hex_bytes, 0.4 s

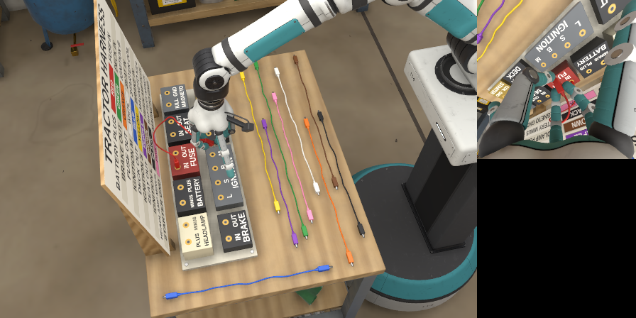R -119 1005 715, -10 100 -1, -99 -10 -13, 20, tips 0 -17 147, 113 -37 129, 12 14 147, -12 14 146, -113 -36 129. Base. Camera 1171, -4 84 55, 100 5 0

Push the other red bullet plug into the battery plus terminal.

A99AEA7BF5907D4899F878008008008008008007EE8027FF811805807800800800800800800
